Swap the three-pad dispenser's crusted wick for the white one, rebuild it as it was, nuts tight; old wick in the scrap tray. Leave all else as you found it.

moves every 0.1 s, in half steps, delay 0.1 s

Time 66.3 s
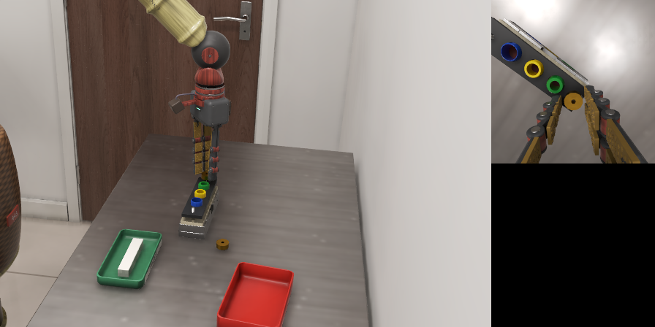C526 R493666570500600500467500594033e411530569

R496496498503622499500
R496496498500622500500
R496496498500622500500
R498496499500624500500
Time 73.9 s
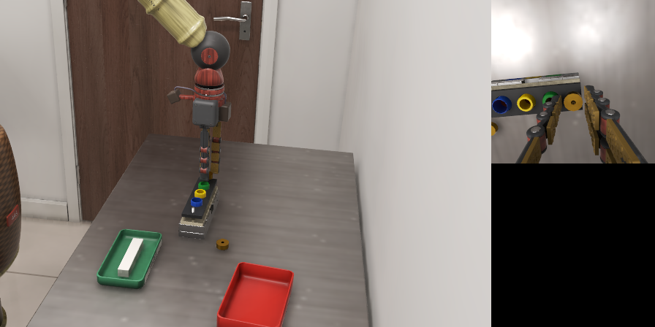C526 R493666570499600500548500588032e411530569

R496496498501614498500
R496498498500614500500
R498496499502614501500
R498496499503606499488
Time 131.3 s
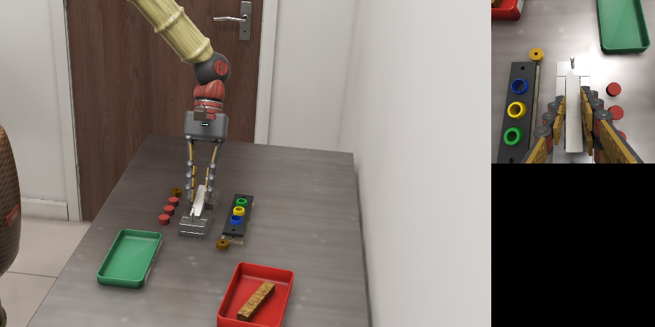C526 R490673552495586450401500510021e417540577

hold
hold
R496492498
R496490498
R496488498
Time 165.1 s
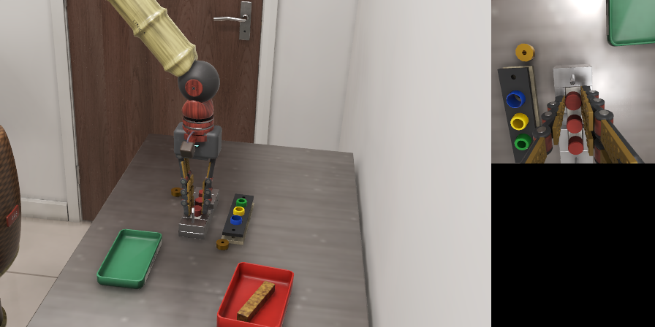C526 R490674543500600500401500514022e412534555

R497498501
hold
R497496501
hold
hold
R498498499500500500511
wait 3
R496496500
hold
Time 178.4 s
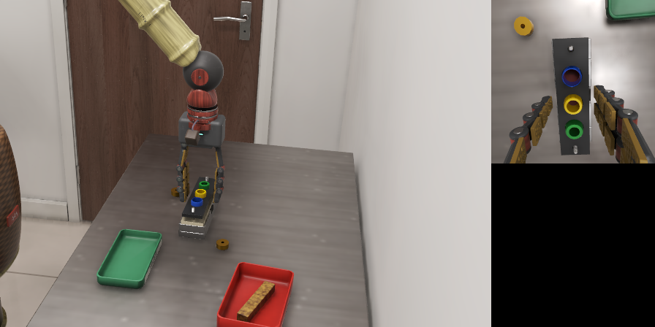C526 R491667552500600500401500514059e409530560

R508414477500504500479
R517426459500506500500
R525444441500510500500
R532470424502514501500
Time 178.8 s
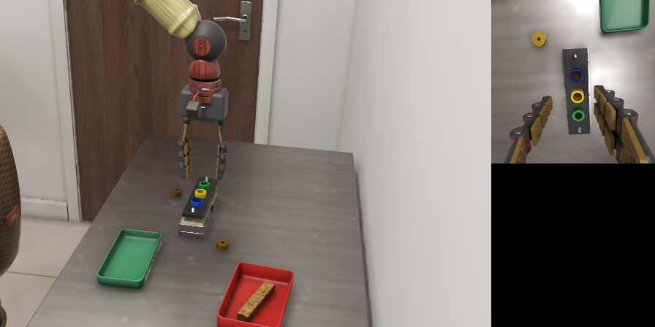C526 R494653546500600500402500518059e406526558

R538488418500516500500
R535512419500516500500
R530530428498514499500
R522552446498510499500
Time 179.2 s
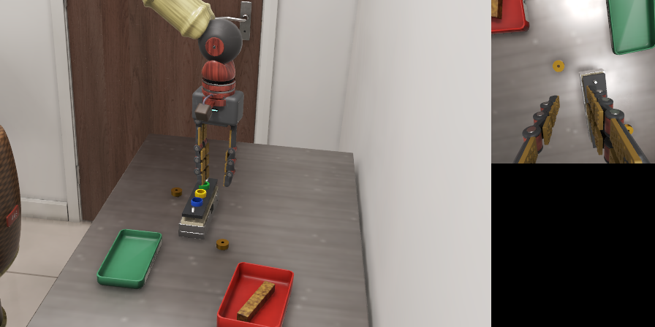C526 R502654528499600501404499530038e412532549

R515568465498506499500
R507576483
R501572494499502497500
R498552499
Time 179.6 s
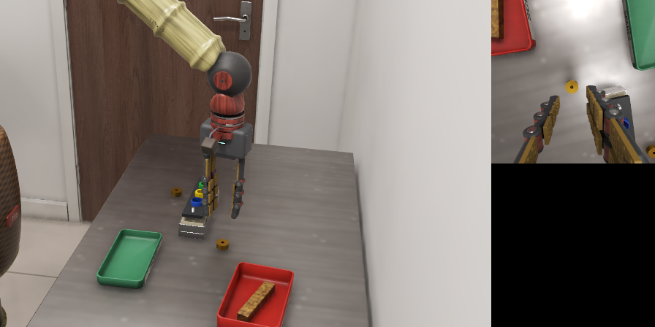C526 R505667523499600500405499532038e419541546

R497532501
hold
R496502503
hold
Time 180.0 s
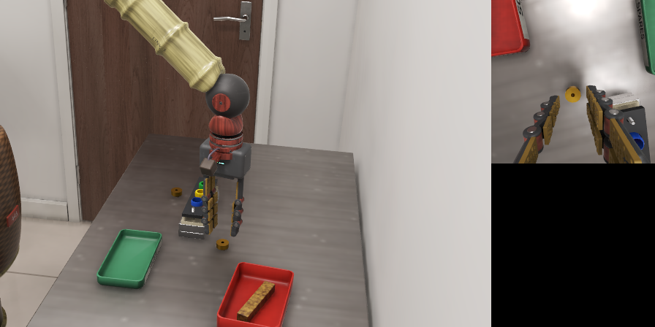C526 R504673523500600500406500533038e420543545

R497498501
hold
hold
R499504502
R499514502
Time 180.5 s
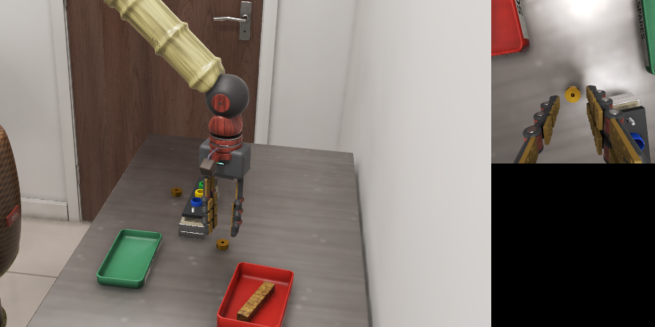C526 R504674523500600500406500533038e420543545

R499524502
R500530500
R500526500
R497518501
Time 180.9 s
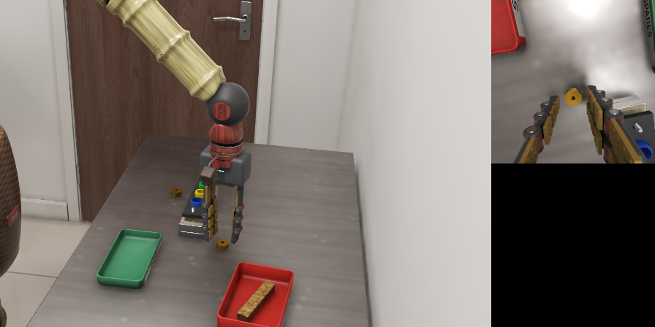C526 R505680523500600500406500533038e423547545

R497506501
hold
hold
R497496501500500500481
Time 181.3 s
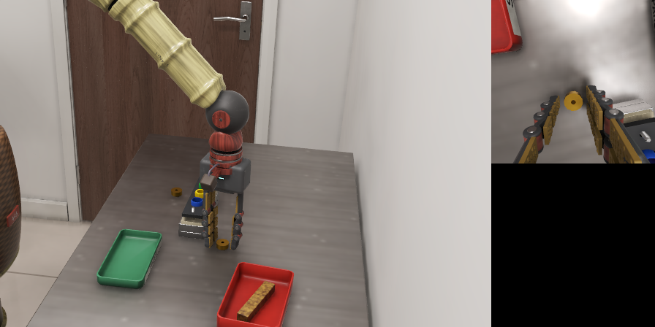C526 R505681523500600500406500533038e423548545

hold
hold
hold
hold
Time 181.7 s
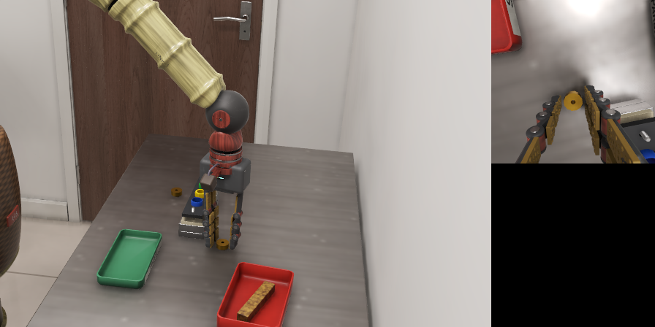C526 R505681523500600500406500533026e423548545

hold
hold
hold
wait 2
R498486499
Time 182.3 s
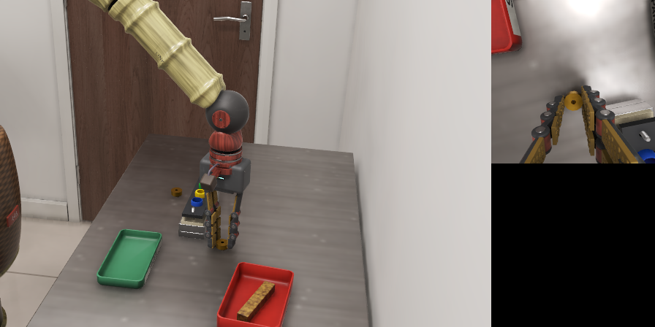C526 R505681523500600500406500533024e423548545

R497472501
R497448501
R496430503500498500500
R493416505500492500500
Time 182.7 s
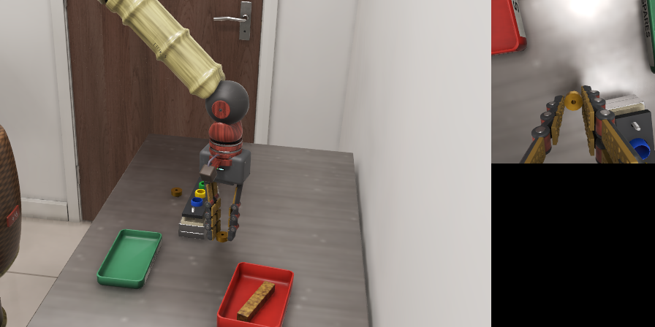C526 R505673523501600500405501532024e420542546

R485416510499482502500
R477428513499464502500
R470446518500446500500
R464466521502428501500
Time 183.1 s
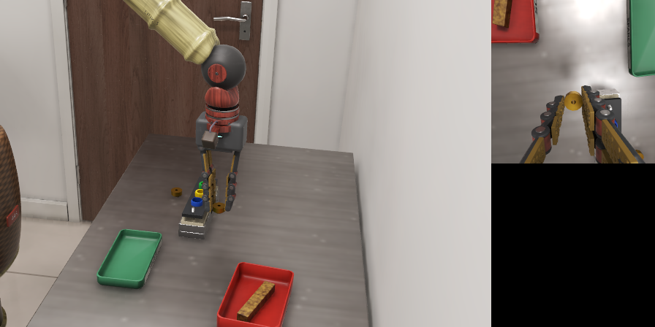C526 R501658526501600500400501508024e413533548

R459478525501414503500
R455490528499408502500
R457496529500406500500
R461504526500410500500
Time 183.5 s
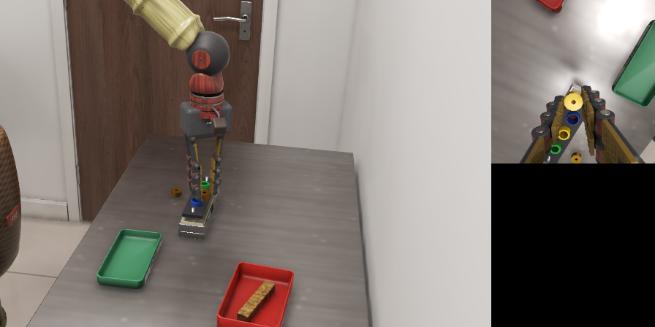C526 R491656532501600500420500440024e406527552

R463512523499420502500
R467524519499438502500
R474528513502458501500
R484524509502476501500
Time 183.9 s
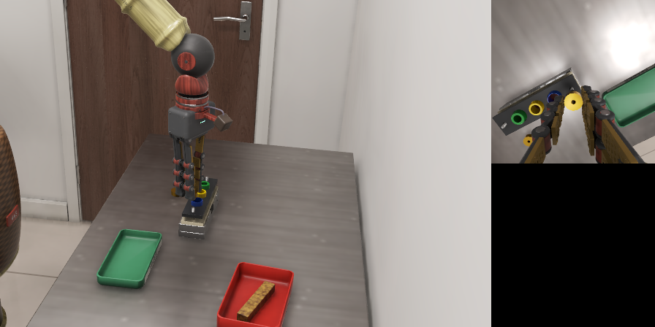C526 R485662536500600500450500413024e404526553

R488516505500488500500
R494506503
hold
hold
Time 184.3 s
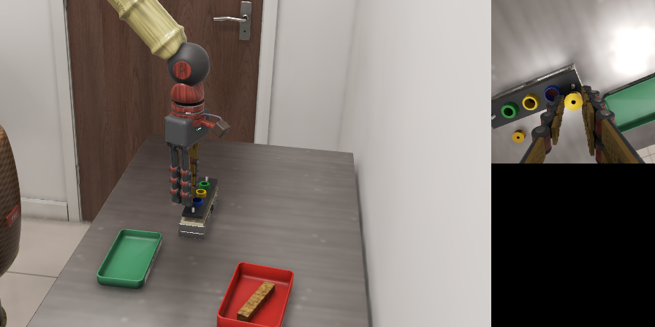C526 R485663537500600500453500412024e405527554

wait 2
R502496496
R505496496
R507498495
R507498495
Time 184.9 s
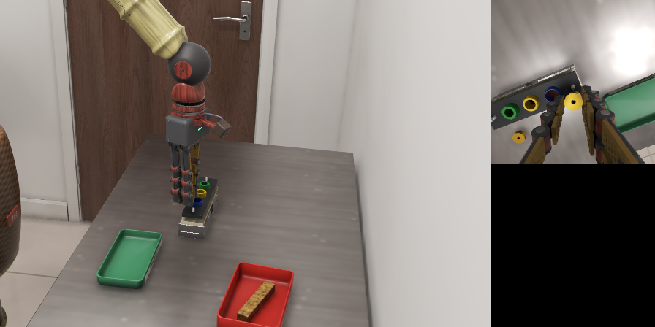C526 R486663536500600500453500412024e405528553

R506498494
R506496494
R505498496
R506498497
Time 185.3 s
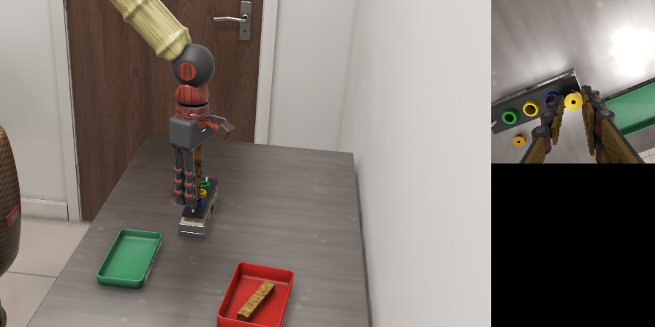C526 R487664535500600500453500412024e407528553

R504502497
R501504498
R496508500
R496506500
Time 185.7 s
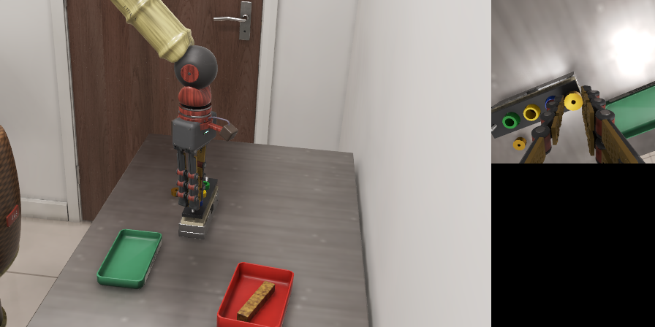C526 R488665535500600500453500412024e408530552

R497504501
hold
R498496499
hold
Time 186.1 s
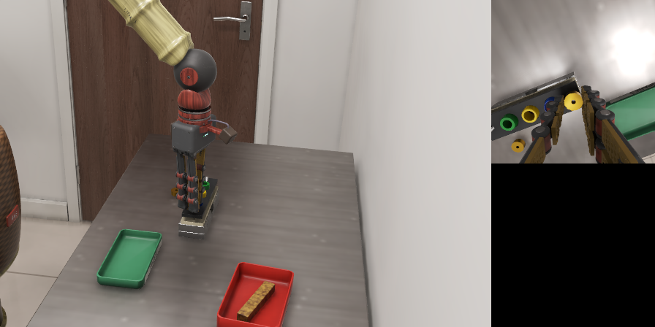C526 R488666535500600500453500412024e408530552

hold
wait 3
R498496499500548500500
R498496499500598500500
R498496499501620498500
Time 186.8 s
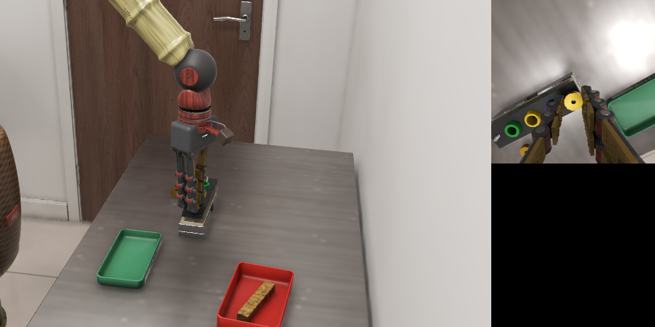C526 R488666535500600500420500441024e408530552

R498496499501622498500
R498496499500622500500
R498496499500622500500
R497496501501622498500
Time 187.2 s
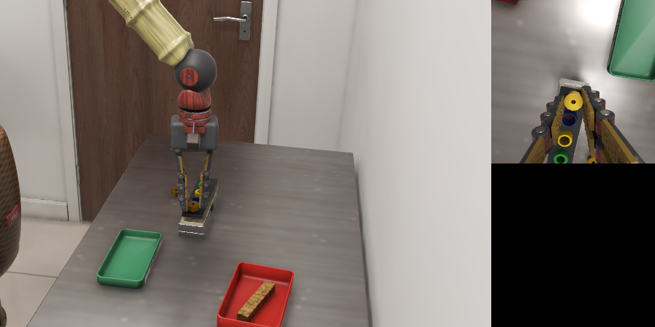C526 R488666535500600500401500513024e408530552

R497498501501624498500
R497498501500624500500
R497498501500622500500
R496498500501622498500
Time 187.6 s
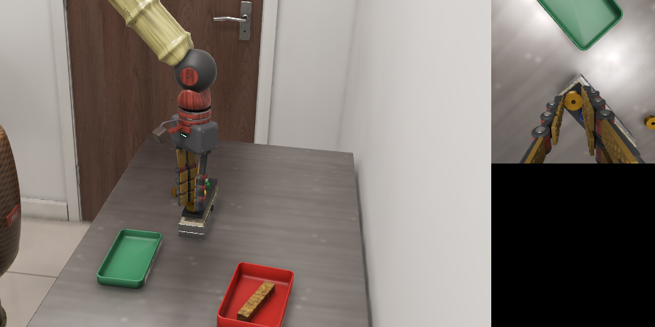C526 R488666534500600499448500585024e408530552

R496498500501622498500
R497498501501622498500
R497498501502622501500
R497498501503624499500
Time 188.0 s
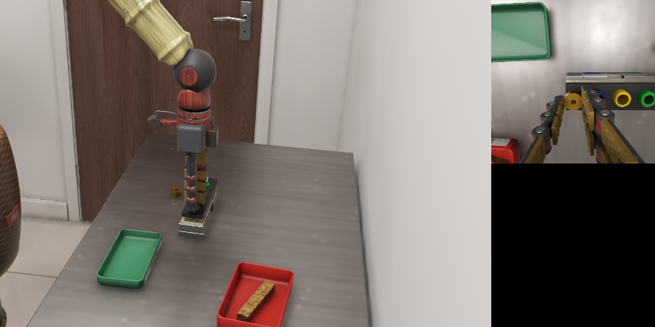C526 R488666534500600499532501595024e408530552

R497498501501624498500
R497498501501622498500
R497498501501622498500
R497498501501622498500
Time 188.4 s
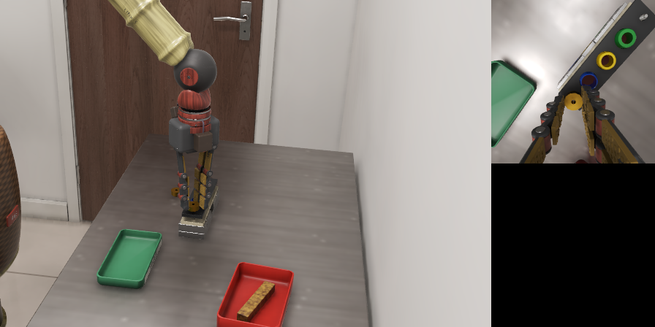C526 R488666534499600499594501534024e408530552

R497498501501622498500
R497498501501622498500
R499498502501624498500
R499498502501624498500
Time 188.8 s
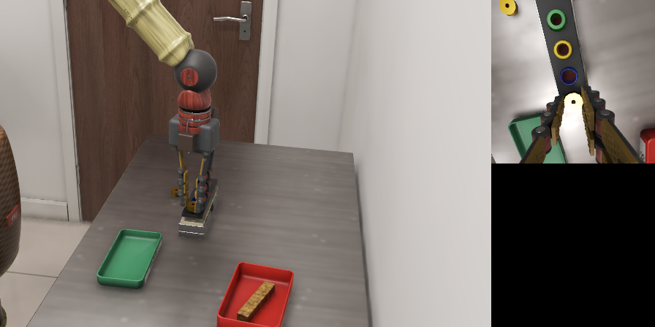C526 R488666534499600500586501449024e408530552

R499498502499622497500
R499498502499622497500
R499498502500614500510
R498498499500574500509
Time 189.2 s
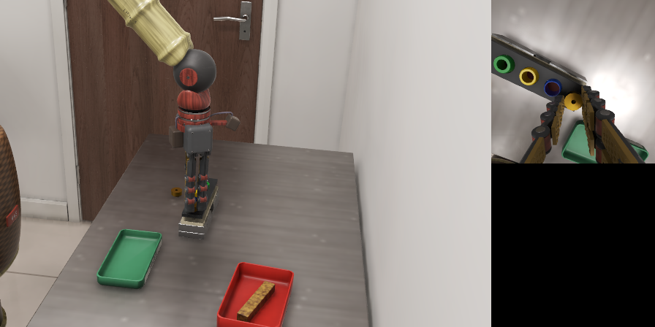C526 R488666535499600500510500400024e408530552

hold
hold
R497496501501500498500
hold
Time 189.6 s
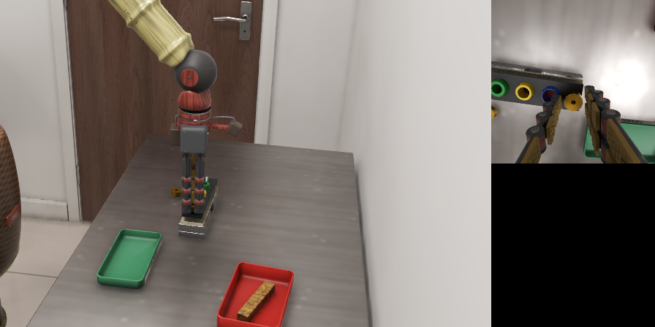C526 R488666535500600500505500400033e408530552

R498496499500500500500
hold
hold
hold
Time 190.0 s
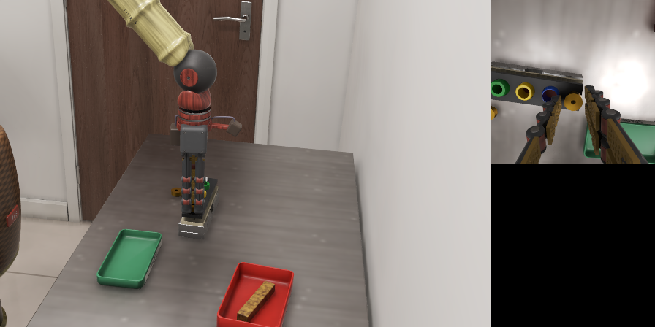C526 R488666535500600500504500400033e408530552

hold
R497496501500452500500
R497496501500402500500
R497498501500378500500
R498498499500378500500
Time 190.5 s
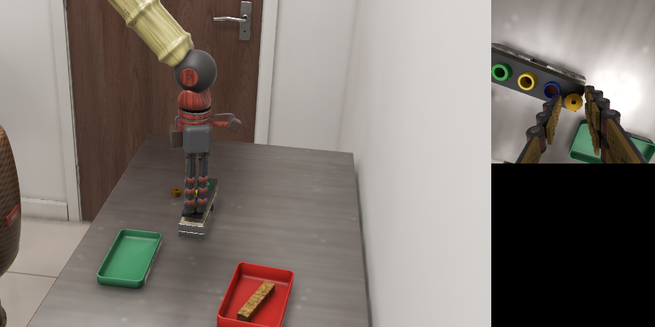C526 R488666535500600500547500412033e408530552

R496496498500378500500
R496496498500378500500
R497496501500378500500
R497498501500378500500
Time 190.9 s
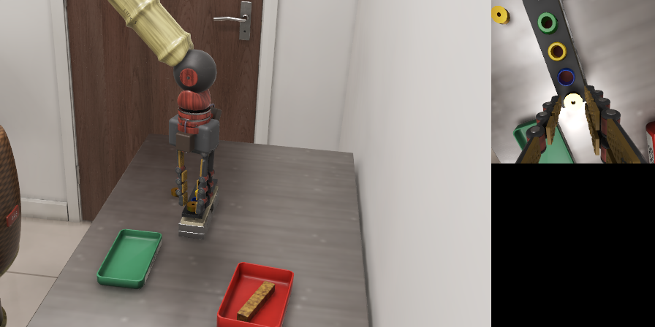C526 R488666535500600500600500491033e408530552

R498496499500378500500
R498496499500376500500
R498496499500376500500
R498498499500378500500
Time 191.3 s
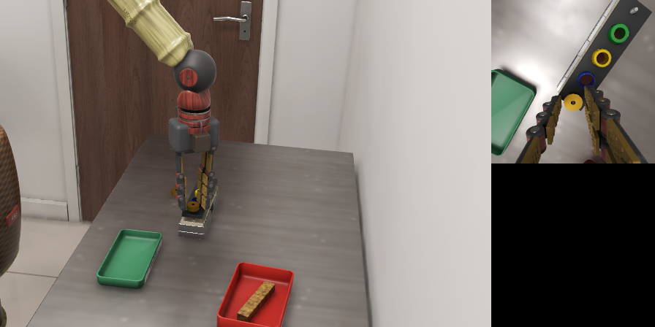C526 R488666535500600500577500564033e408530552

R498498499500378500500
R498496499500378500500
R498496499498378499500
R498496499498378499500
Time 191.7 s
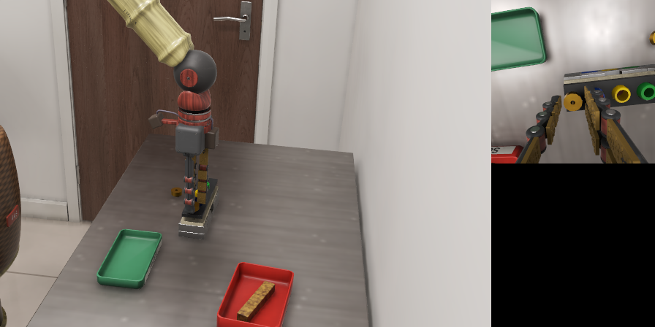C526 R488666534500600500500500600033e408530552

R497496501500378500500
R497496501499378502500
R498498499500378500500
R500498500500376500500
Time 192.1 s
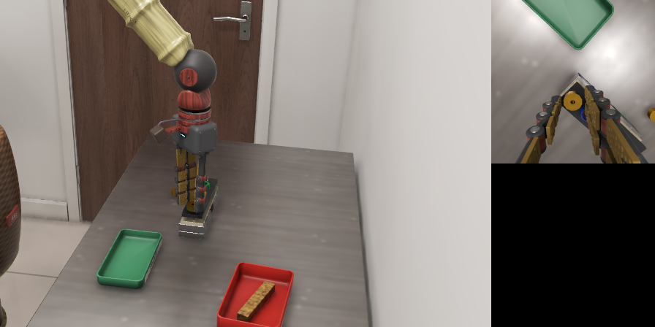C526 R488666535499600500422500563033e408530552

R497496501500378500500
R497496501500378500500
R497496501500378500500
R498496499500378500500
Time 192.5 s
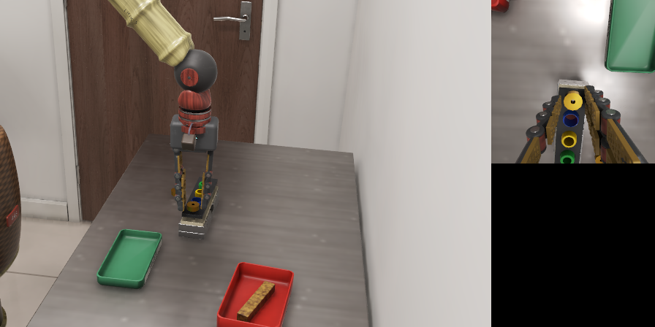C526 R488666535499600500402499480033e408530552

R500496500500378500500
R497496501500386500487
R497498501500426500500
R497496501501470498500
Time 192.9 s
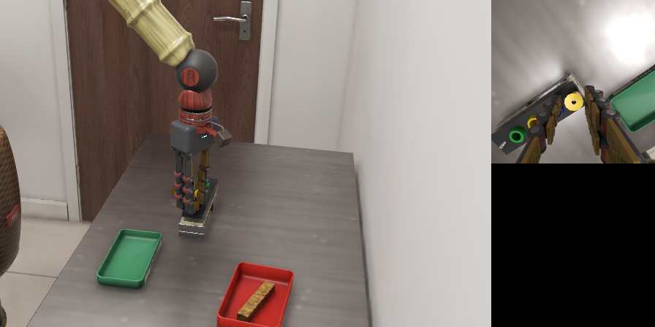C526 R488666535499600500449500414033e408530552

hold
R498496499
hold
hold
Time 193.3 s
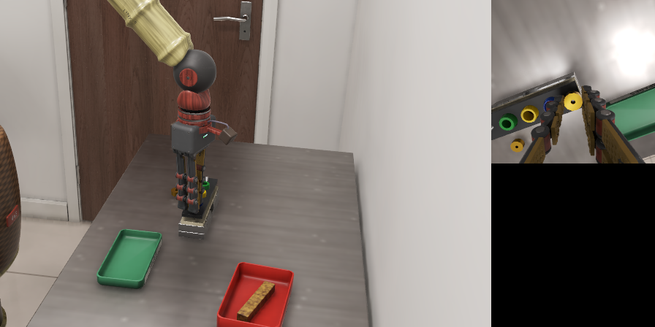C526 R488666534500600500454500411024e408530552

R499496502500500500495
hold
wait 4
R499496502500550500500
R499496502500600500500
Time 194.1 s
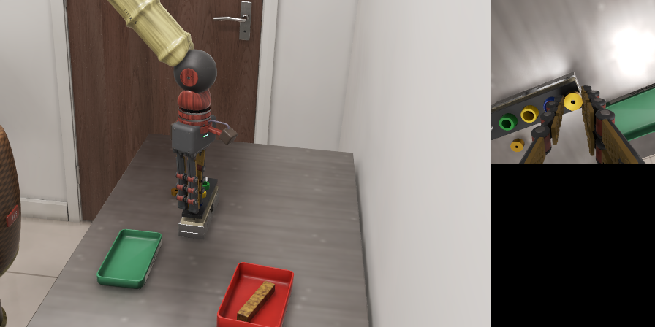C526 R488666534499600500435500424024e408530552

R499496502500622500500
R499496502500624500500
R499496502500624500500
R499496502500624500500
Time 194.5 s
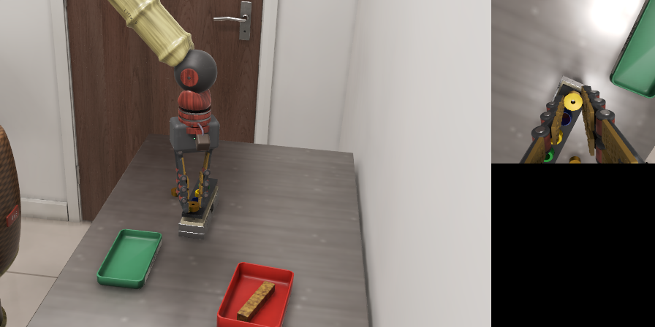C526 R488666535499600500400499501024e408530552

R499496502500626500500
R497496501500626500500
R497496501501624498500
R497496501501624498500
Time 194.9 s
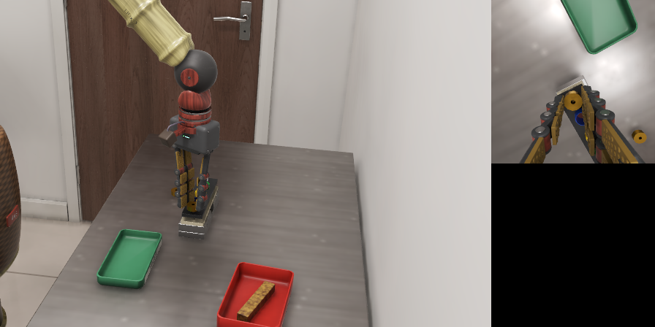C526 R488666535500600500430500572024e408530552

R497496501500624500500
R497496501500622500500
R497496501500622500500
R497496501500624500500
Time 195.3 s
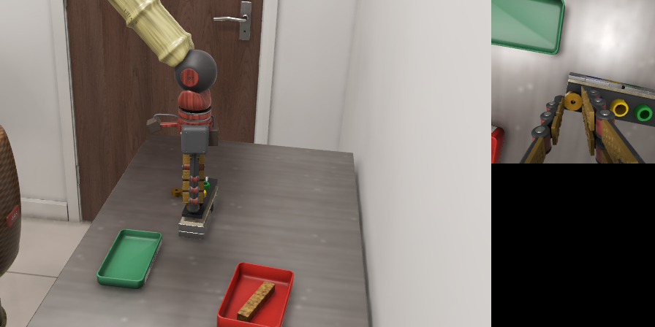C526 R488666534499600500512500599024e408530552

R497496501500624500500
R497496501501622498500
R497496501501622498500
R497496501500624500500
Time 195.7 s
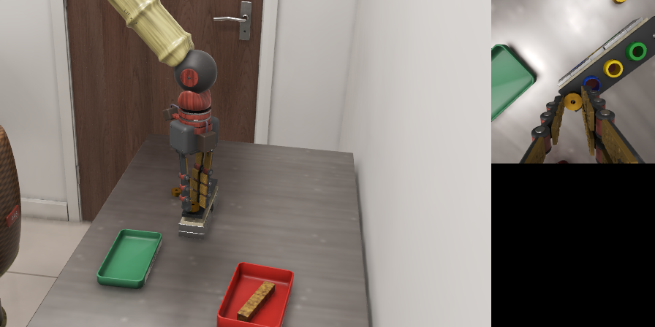C526 R488666534500600500584500554024e408530552

R497496501500624500500
R497496501501622498500
R496496503501622498500
R496496503500622500500
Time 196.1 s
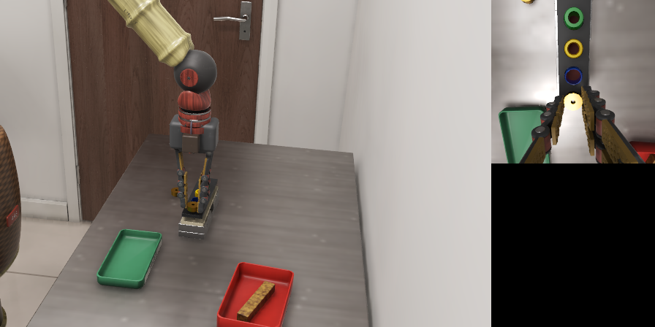C526 R488666534500600500591500458024e408530552

R499496502500624500500
R499496502501624498500
R499496502501622498500
R499496502500614500510
